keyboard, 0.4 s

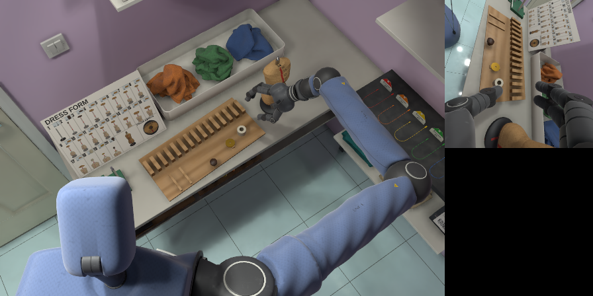R 56 1451 915, -69 70 17, -42 -59 69, 62, tips 0 -43 176, 15 42 178, -15 41 178. Base. Camera 1668, -5 89 45, 100 5 0

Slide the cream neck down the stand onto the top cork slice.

> a38 f60 i3 q23 l27
